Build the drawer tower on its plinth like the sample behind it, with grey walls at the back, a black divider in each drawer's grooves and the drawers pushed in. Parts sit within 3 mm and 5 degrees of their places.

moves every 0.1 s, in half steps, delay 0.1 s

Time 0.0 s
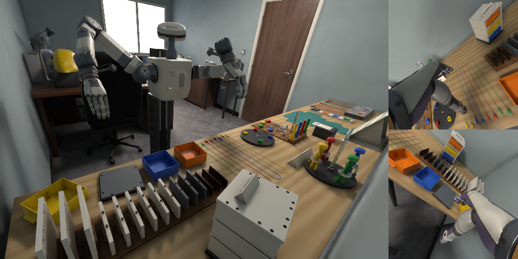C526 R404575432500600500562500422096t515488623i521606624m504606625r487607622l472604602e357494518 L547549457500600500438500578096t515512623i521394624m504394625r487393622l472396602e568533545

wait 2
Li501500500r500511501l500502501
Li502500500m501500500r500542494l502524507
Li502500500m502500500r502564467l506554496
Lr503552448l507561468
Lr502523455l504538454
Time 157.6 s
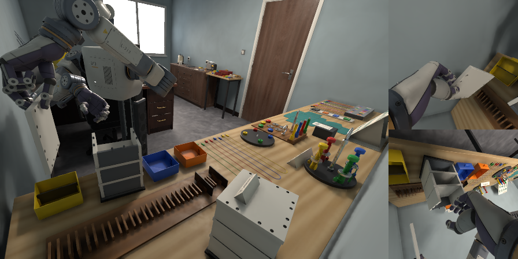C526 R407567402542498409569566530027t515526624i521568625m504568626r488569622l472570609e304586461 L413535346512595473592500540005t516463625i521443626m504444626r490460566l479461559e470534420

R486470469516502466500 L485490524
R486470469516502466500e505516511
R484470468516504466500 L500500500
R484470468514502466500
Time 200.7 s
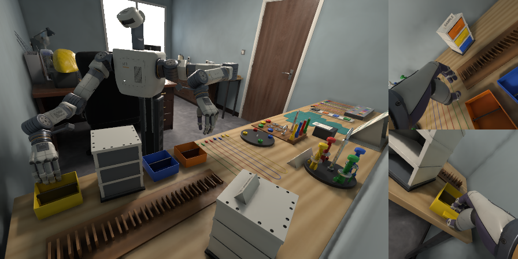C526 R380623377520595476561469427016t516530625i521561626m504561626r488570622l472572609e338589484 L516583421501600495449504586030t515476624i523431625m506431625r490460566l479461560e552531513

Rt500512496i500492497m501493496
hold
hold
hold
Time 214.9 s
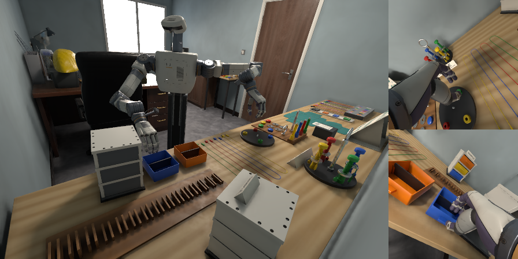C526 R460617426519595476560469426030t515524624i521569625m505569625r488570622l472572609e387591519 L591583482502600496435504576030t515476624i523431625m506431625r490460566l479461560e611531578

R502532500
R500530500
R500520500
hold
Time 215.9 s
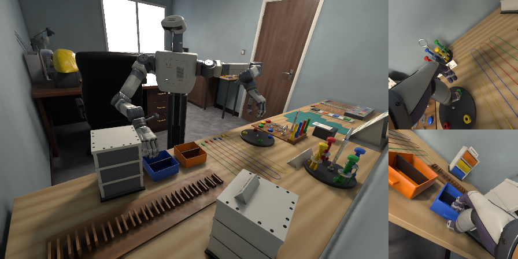C526 R460624426519595476560469426019t516530624i521564626m504564625r488570622l472572609e388594521 L591583482502600496435504576030t515476624i523431625m506431625r490460566l479461560e611531578

Rt500505500i500494499m501496500
Rt500507499i501493498m500494499
Rt500510499i501491498m500493499
Rt500512498i500490497m500493498
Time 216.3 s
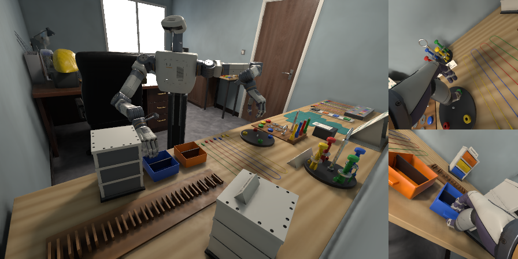C526 R460624426519595476560469426016t516530625i521562626m504562626r488570622l472572609e388594521 L591583482502600496435504576030t515476624i523431625m506431625r490460566l479461560e611531578

Rt500514496m500493497
Rt499512496i498493497m500495496
hold
hold
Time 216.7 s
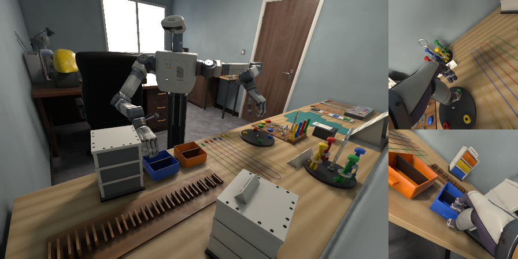C526 R460624426519595476560469426015t516530626i522560626m504560626r488570622l472572609e388594521 L591583482502600496435505576030t515476624i523431625m506431625r490460566l479461560e611531578

R498484504
R493470513
R480468537
R463476565500502500500
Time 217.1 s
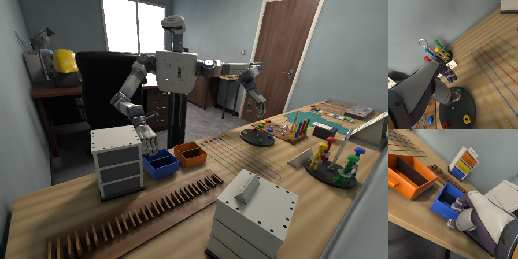C526 R459621427519595476560469426015t515530625i520561625m504561625r488570622l472572609e387593521 L591583481502600496435504576030t515476624i523431625m506431625r490460566l479461560e611531578

R451478584502506500500
R448480587502510500500
R441484583502516500500
R432486572502520502500
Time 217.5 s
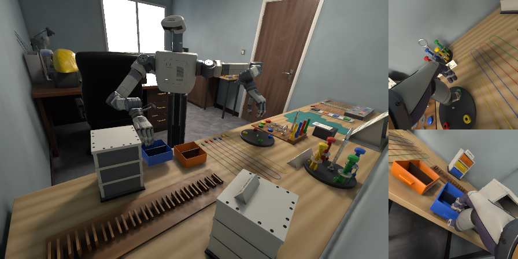C526 R450616442518595476557470423015t514530625i520561625m504561625r488570622l472572609e375596532 L591583482502600496435504576030t515476624i523431625m506431625r490460566l479461560e611531578

R417492546504524502500
R405500515504526502500
R403508483502522502500
R407510462502514502500
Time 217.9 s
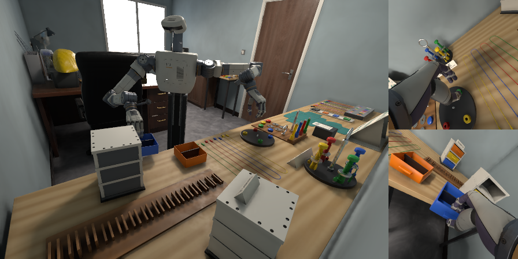C526 R433615452513596475543472414015t514530625i520561625m504561625r488570622l472572609e364597544 L591583482502600496435504576030t515476624i523431625m506431625r490460566l479461560e611531578

R409512448
R415512443500504500500
R436508449
R461506458
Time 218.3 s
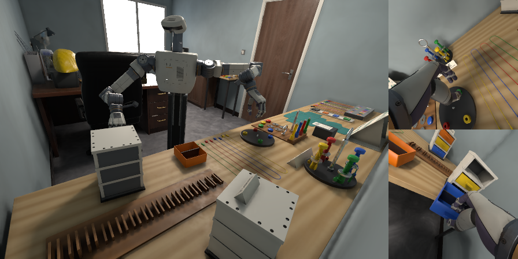C526 R415617443511596476538474411015t514530625i520561625m504561625r488570622l472572609e358592545 L591583481502600496435504576030t515476624i523431625m506431625r490460566l479461560e611531578

R483502476
hold
hold
hold
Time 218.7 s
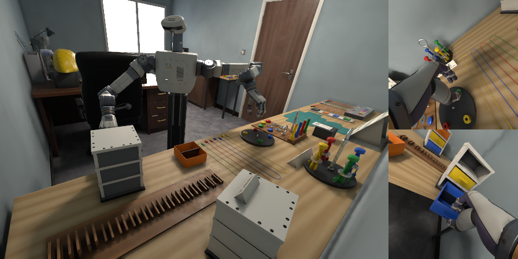C526 R409618437511596476537474411015t514530625i520561625m504561625r488570622l472572609e358590542 L591583481502600496435504576030t515476624i523431625m506431625r490460566l479461560e611531578

hold
hold
hold
R504500500502500496500
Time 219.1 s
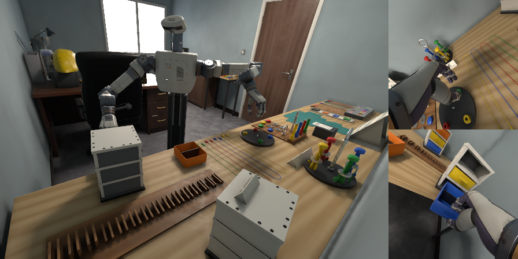C526 R409618437510596476537473411015t514530625i520561625m504561625r488570622l472572609e358590543 L591583481502600496435504576030t515476624i523431625m506431625r490460566l479461560e611531578

R508500497503502494500
R515498490
R520498486502500498500
R522500483
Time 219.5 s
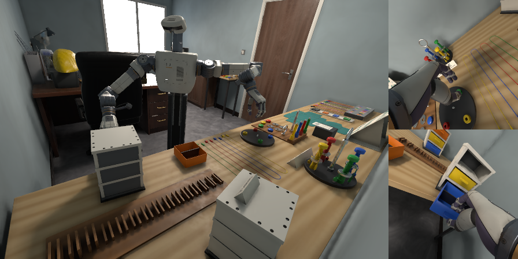C526 R412618436513596477536474410015t514530625i520561625m504561625r488570622l472572609e359591541 L591583482502600496435505576030t515476624i523431625m506431625r490460566l479461560e611531578

R522500481
R518498478498498500500
R515498474498494500500
R508500467498492500500
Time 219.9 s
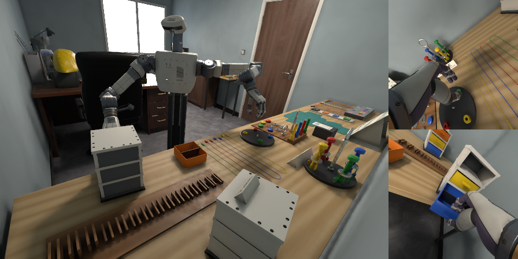C526 R416618432514596477537474411015t514530625i520561625m504561625r488570622l472572609e363591537 L591583482502600496435505576030t515476624i523431625m506431625r490460566l479461560e611531578

R505500459500490500500
R507500453500488500500
R508500451500490500500
R513502452498492500500
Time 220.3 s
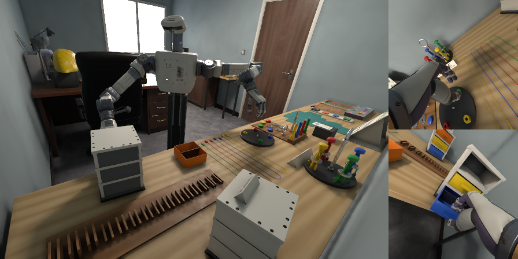C526 R417618423515597479544474414015t514530625i520561625m504561625r488570622l472572609e367589530 L591583481502600496435505576030t515476624i523431625m506431625r490460566l479461560e611531578

R515500456
R511500473500498500500
hold
hold
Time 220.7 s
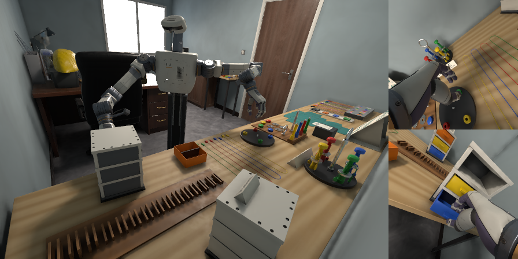C526 R420619416516597480546474415015t514530625i520561625m504561625r488570622l472572609e374586522 L591583481502600496435504576030t515476624i523431625m506431625r490460566l479461560e611531578

hold
hold
hold
Rt499502499i501500500m500500501
Rt500501500i501500500m500500501
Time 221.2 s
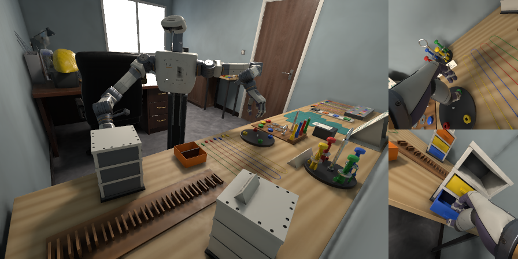C526 R420619416516597479546474415015t514530625i520561625m504561625r488570622l472572609e374586522 L591583481502600496435504576030t515476624i523431625m506431625r490460566l479461560e611531578

Rt500499500i500501500m500501500r500501500l500501500
R500498500498500498500t500497500i499502500m500502499r500504500l500504500
R498488502491500495500t500496500i499505500m500505499r500506500l500506500
R495478509483500492500t500494499i500507500m500507500r500504500l500504500
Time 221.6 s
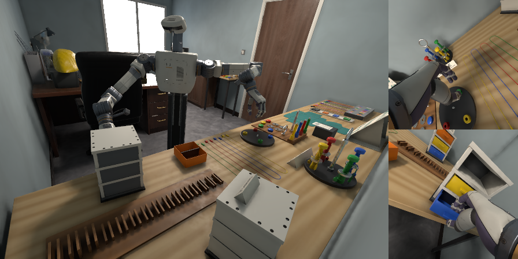C526 R420619416516596479546473415019t514528625i521562625m504562625r488571622l472573609e374586522 L591583482502600496435504576030t515476624i523431625m506431625r490460566l479461560e611531578

R487474524479500488500t501497499r500499500l500499500
R479478541481500488500r500495500l500495500
R468494558491500495500
R465518564502500502500t500501500
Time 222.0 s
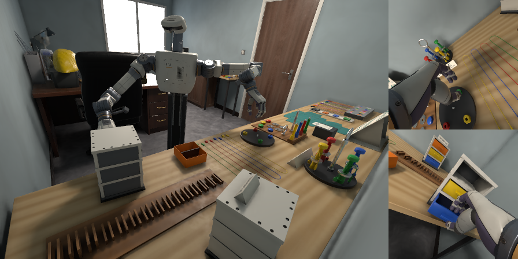C526 R417614420523591466544460420030t515523624i521569625m504569625r488573622l472575609e368590531 L591583481502600496435504576030t515476624i523431625m506431625r490460566l479461560e611531578

R475544545509502509500
R492560515514502513500
R510550483511502511500
R522530463507502507500
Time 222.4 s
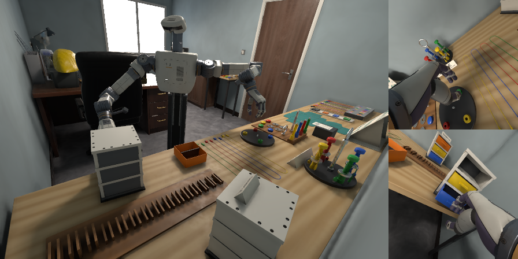C526 R412621429518594470545465418030t515524624i521569625m504569625r488570622l472572609e363592538 L591582482502600496435505576030t515476624i523431625m506431625r490460566l479461560e611531578

R527512455
R527502453
R521500455
R520500463
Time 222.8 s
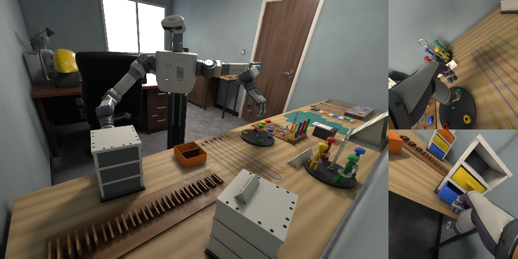C526 R417625421515595473545469416030t515524624i521569625m504569625r488570622l472572609e370591530 L591583482502600496435505576030t515476624i523431625m506431625r490460566l479461560e611531578

R515500474m501501500
R512500481
hold
Rm500501501
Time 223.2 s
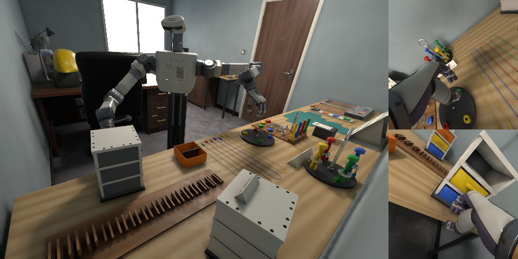C526 R420625414515595473545469416030t515524624i521569625m504569625r488570622l472572609e376590524 L591583482502600496435504576030t515476624i523431625m506431625r490460566l479461560e611531578

R500500500
hold
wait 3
R494492521m499501500
R497482543
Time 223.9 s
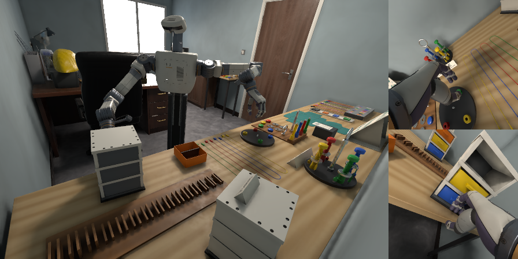C526 R420625414515595473545469416030t515524624i521569625m504570626r488570622l472572609e376590524 L591583482502600496435504576030t515476624i523431625m506431625r490460566l479461560e611531578

R527470555500498500500m500500499e469506530
R565462557500496500500
R589462554500494500500m500499500
R596470549
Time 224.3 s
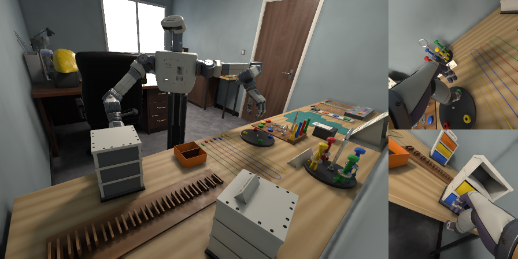C526 R428618425515595473546469417030t515524624i521569625m504570625r488570622l472572609e371591529 L591582482502600496435505576030t515476624i523431625m506431625r490460566l479461560e611531578

R598474545502496500500
R600476543502496500500
R602478543500494500500
R602482543
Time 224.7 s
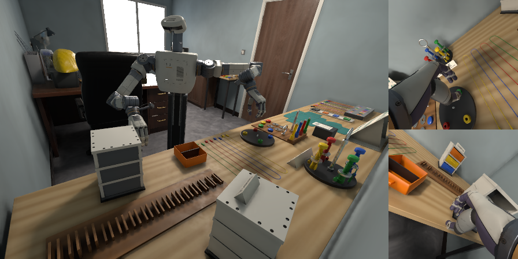C526 R449613435516595473549469418030t515524624i521569625m504569626r488570622l472572609e378595529 L591583482502600496435504576030t515476624i523431625m506431625r490460566l479461560e611531578

R602484543500496500500
R603484540500496500500
R603488540500494500500
R603492538
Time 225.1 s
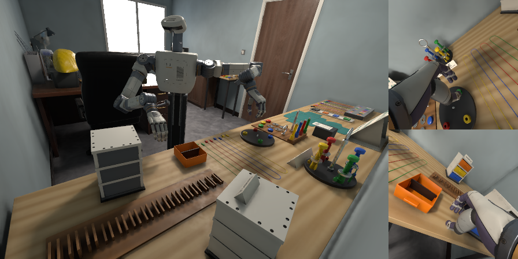C526 R470609443517595474551469420030t515524624i521569625m504569626r488570622l472572609e389599526 L591583482502600496435504576030t515476624i523431625m506431625r490460566l479461560e611531578

R605498538500496500500
R599508537
R574524528500498500500
R542536515
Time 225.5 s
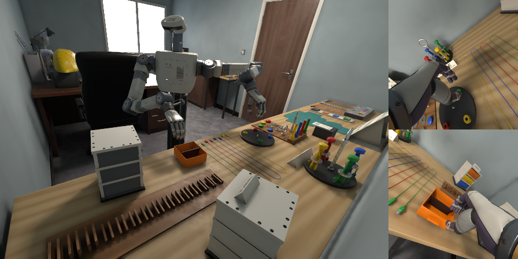C526 R491610451517595474553469421030t515524624i521569625m504569626r488570622l472572609e404602525 L591583482502600496435504576030t515476624i523431625m506431625r490460566l479461560e611531578

R517528506
hold
hold
R500500500
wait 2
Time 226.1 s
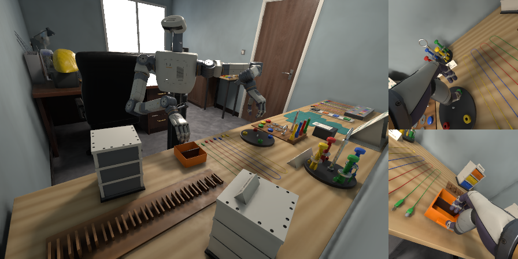C526 R495614452517595474553469421030t515524624i521569625m504569626r488570622l472572609e408604527 L591583482502600496435504576030t515476624i523431625m506431625r490460566l479461560e611531578

hold
R498510502
R498522502502500500500
R498530500
R498530500
R498532500e491504507
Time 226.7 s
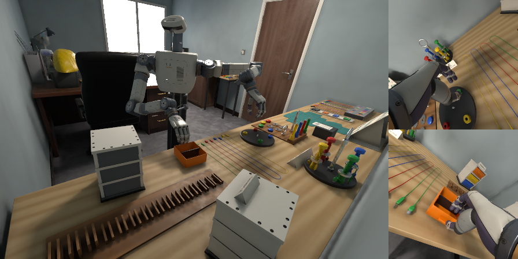C526 R494618453517595475553470421030t515524624i521569625m504569626r488570622l472572609e408605528 L591583482502600496435504576030t515476624i523431625m506431625r490460566l479461560e611531578

R500528500e493504505
R500516500
hold
R500500500
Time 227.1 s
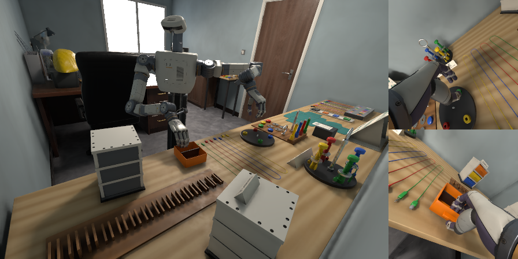C526 R494623453517595475553470421030t515524624i521569625m504569626r488570622l472572609e407606529 L591583482502600496435504576030t515476624i523431625m506431625r490460566l479461560e611531578

hold
Rt501507500i500493500m500493500
Rt501508500m500492500
Ri500493500
Rt500505500
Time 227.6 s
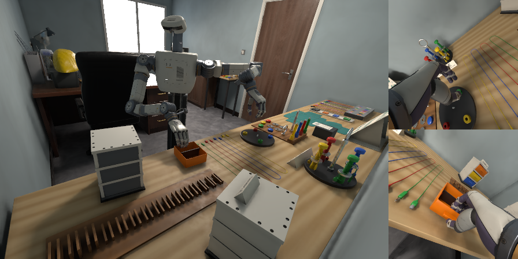C526 R494623453517595475553470421018t516530624i521564626m504563626r488570622l472572609e407606529 L591583482502600496435504576030t515476624i523431625m506431625r490460566l479461560e611531578

Rt500506500i500495500m501497499
Rt500508499i501494499m501495498
Rt500510498i501492498m501494498
Rt500511497i500491497m500493497
Rm500493497
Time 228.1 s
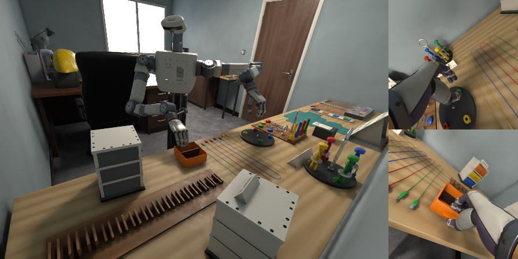C526 R494623453517595475553470421016t516531625i522562626m505562626r488570622l472572609e407606529 L591583482502600496435504576030t515476624i523431625m506431625r490460566l479461560e611531578

Rt499510497i498493497m499492496
hold
hold
hold
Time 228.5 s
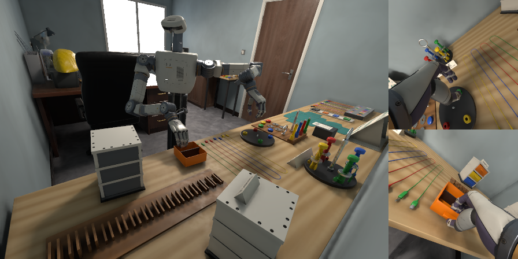C526 R494623453517595475553470421015t515530625i520561625m503560625r488570622l472572609e407606529 L591583482502600496435504576030t515476624i523431625m506431625r490460566l479461560e611531578

R498480500
R492458499
R466436500500502500500
R436430501500506500500
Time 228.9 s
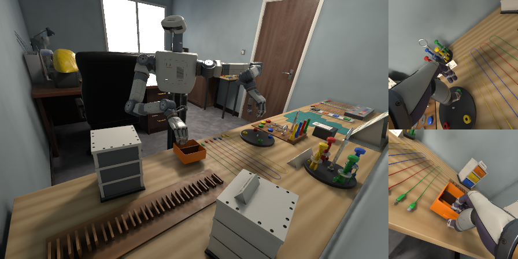C526 R493618453517595475553470421015t515530625i520561625m503560624r488570622l472572609e406605528 L591583481502600496435504576030t515476624i523431625m506431625r490460566l479461560e611531578

R411430500500510500500
R403436499502512500500
R399442500502512500500
R399444498502510500500
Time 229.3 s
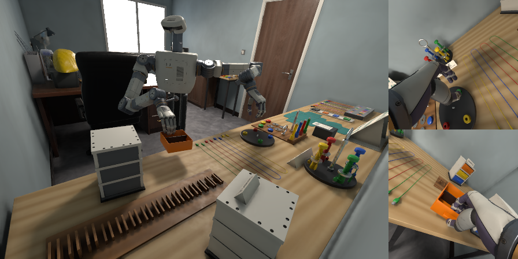C526 R475604453515596475547471417015t515530625i520561625m503560624r488570622l472572609e396602527 L591583482502600496435504576030t515476624i523431625m506431625r490460566l479461560e611531578

R397448498502510502500
R395450496502510502500
R395454494500508500500
R392454492500506500500
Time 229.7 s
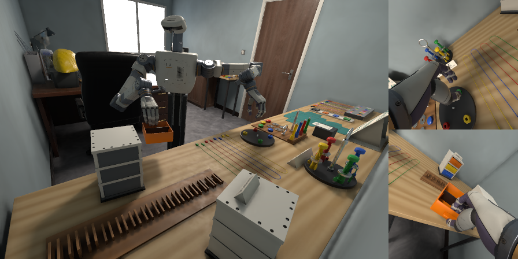C526 R453594452513596475541472413015t515530625i520561625m503560624r488570622l472572609e383598528 L591583482502600496435504576030t515476624i523431625m506431625r490460566l479461560e611531578

R392456490500506500500
R392458486
R391464482
R391470478
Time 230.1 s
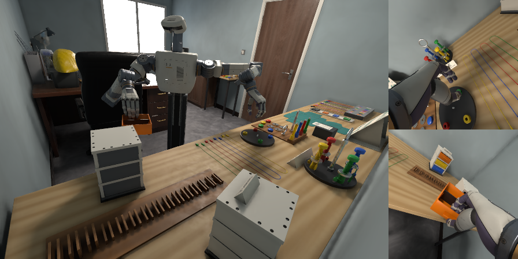C526 R430585450512596475539472412015t515530625i520561625m503559624r488570622l472572609e369592532 L591583482502600496435504576030t515476624i523431625m506431625r490460566l479461560e611531578

R394484468
R404498455
R442514448500502500500
R482522450
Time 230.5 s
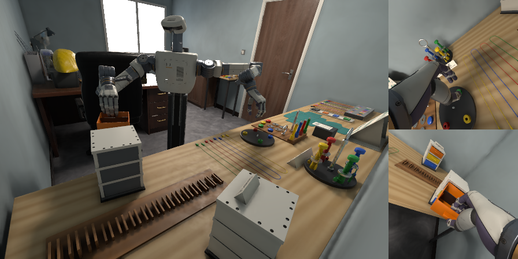C526 R410582442513596475539472412015t515530625i520561625m503559624r488570622l472572609e359586536 L591583482502600496435505576030t515476624i523431625m506431625r490460566l479461560e611531578

R502518468
R503508488
hold
hold
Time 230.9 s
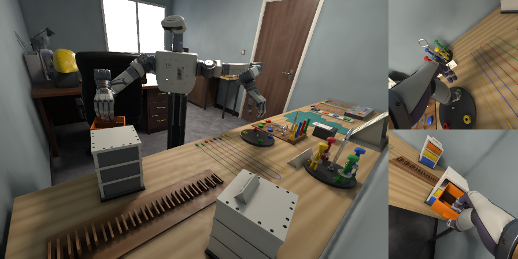C526 R409585437512596475538472412015t515530625i520561625m503559624r488570622l472572609e361586534 L591583481502600496435504576030t515476624i523431625m506431625r490460566l479461560e611531578

hold
hold
hold
hold
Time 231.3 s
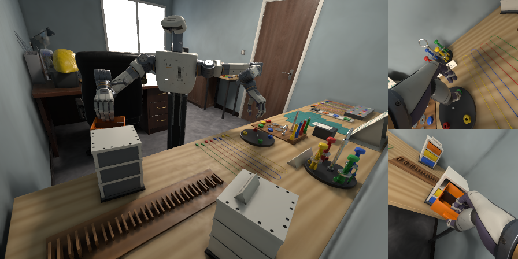C526 R409585437512596475538472412015t515530625i520561625m503559624r488570622l472572609e361586534 L591583481502600496435504576030t515476624i523431625m506431625r490460566l479461560e611531578

R502498500506494499500
R504496500510490499500
R509494493
R517498488502498500500
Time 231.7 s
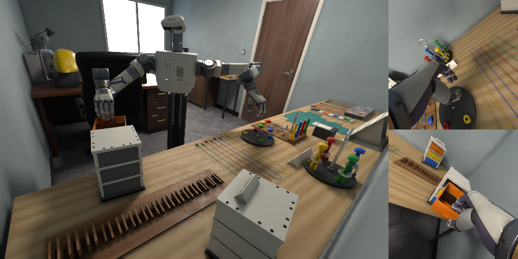C526 R410585437514597480542476412015t515530625i520561625m503559624r488570622l472572609e361584532 L591583481502600496435504576030t515476624i523431625m506431625r490460566l479461560e611531578

R520498486
R520498484
R520498484
R518500484
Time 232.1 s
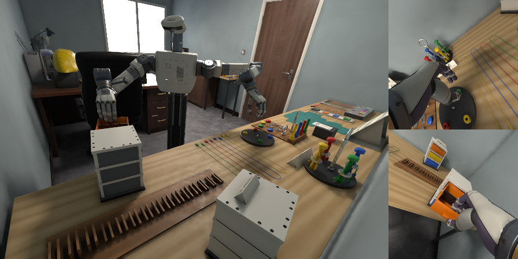C526 R414585434514597480542476412015t515530625i520561625m503559624r488570622l472572609e364584528 L591583482502600496435505576030t515476624i523431625m506431625r490460566l479461560e611531578

R512498479500496500500
R509500471500492500500
R506500463498490500500
R506500461498488500500
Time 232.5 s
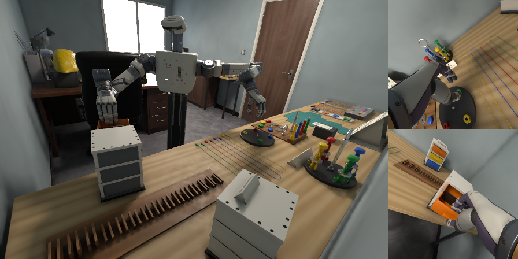C526 R416585429514597481545476414015t515530625i520561625m503559624r488570622l472572609e367583524 L591583482502600496435505576030t515476624i523431625m506431625r490460566l479461560e611531578

R507498459500490500500
R509500457500492500500
R513502456498494500500
R514502460498496500500
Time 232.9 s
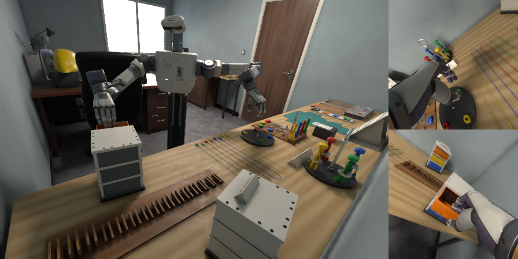C526 R418585420516597482551476417015t515530625i520561625m503559624r488570622l472572609e372579518 L591583482502600496435505576030t515476624i523431625m506431625r490460566l479461560e611531578

R509500475
hold
R500498500
hold
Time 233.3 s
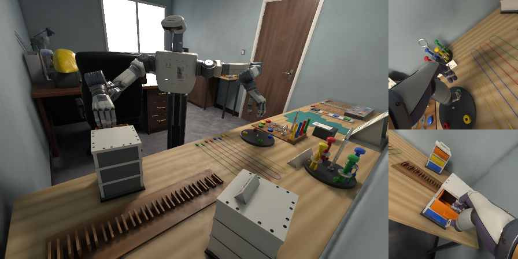C526 R420585415516597482552476418015t515530625i520561625m503559624r488570622l472572609e376577514 L591583481502600496435504576030t515476624i523431625m506431625r490460566l479461560e611531578

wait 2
Rt499502499i501500500m501501500
R500500500500498500500t500499500i500499500m500499500
Rt500498500i500502500m500502500r500502500l500502500
R500498500500500498500t500496500i499504500m499503500r500505500l500505500
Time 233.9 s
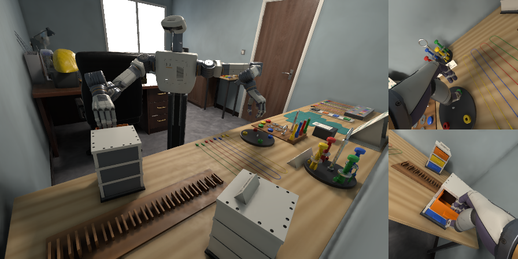C526 R419586415516597482552476418017t515528625i521561625m503560625r488570622l472572609e376577514 L591583482502600496435504576030t515476624i523431625m506431625r490460566l479461560e611531578

R498488502491500495500t500494500i500508500m500508500r500507500l500507500
R495478509483500492500t500496499r500502500l500502500
R487472524479500488500t500499499i501504500m501505500r500496500l500497500
R477476541481500488500r500494500l500494500
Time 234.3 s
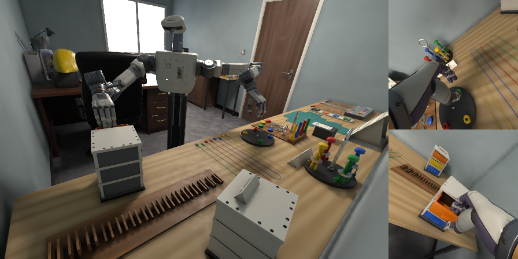C526 R419583416519595476552470420029t515523625i520568625m503567625r487576622l472578609e375578516 L591583481502600496435504576030t515476624i523431625m506431625r490460566l479461560e611531578

R466496558491502495500m501501501
R465520564500504502500
R477546545509508507500
R494560517513510509500
